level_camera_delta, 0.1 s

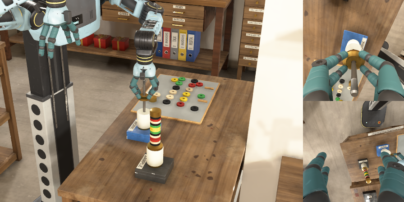R -287 501 1303, 0 100 0, 52 0 86, 112, tips 19 -66 131, 19 66 131, -19 66 131, -19 -66 131. L -22 765 1493, -1 100 1, -100 -1 9, 21, tips 20 18 129, 19 -19 130, -19 -22 130, -19 23 131. Base. Camera 953, 0 47 88, 100 -1 0

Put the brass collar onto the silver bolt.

R500500501500500500500t500500500i500500500m500500500r500500500 L500513500500500500485t498480491i500533482m500535482r500463481 B500500500
